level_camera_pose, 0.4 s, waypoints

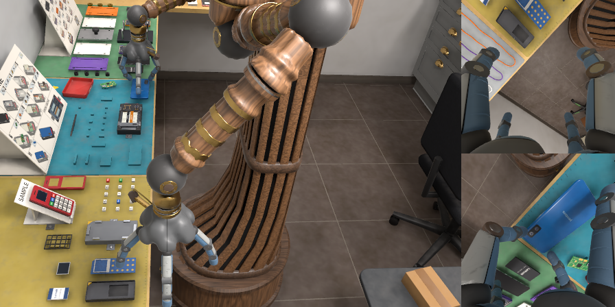R -304 1082 1765, 0 100 -1, -100 0 -10, 66, tips 0 -43 179, 142 0 161, 0 43 179, -146 0 158. L -72 917 677, 0 100 0, -9 0 100, 195, tips 0 110 179, 110 0 179, 0 -110 179, -110 0 179. Base. Camera 1937, 6 64 76, 100 -9 0
R424771691500600499400500490066t500500500i500500500m500500500r500500500 L482729419500600500491500600195t500500500i500500500m500500500r500500500 B500500500

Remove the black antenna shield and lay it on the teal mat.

R424763691500600499400500490066t500499500i501500499m500501500
